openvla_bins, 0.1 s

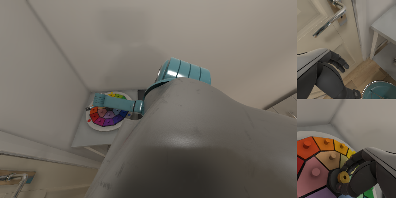R -299 50 744, 0 62 79, -26 -76 60, 29, tips 14 24 124, 23 67 124, 7 68 125. L -297 387 331, 44 41 80, 90 -24 -37, 60, tips 15 -9 124, 21 -84 125, 4 -84 125. Base. Head -73 52. Camera 672, 0 -62 -78

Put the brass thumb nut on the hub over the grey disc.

128 128 128 127 100 92 82 128 128 128 128 128 128 128 128 128 128 128 128 128 128 128 159 128 128 128 128 128 128 128 128 128 128 128 128 128 128
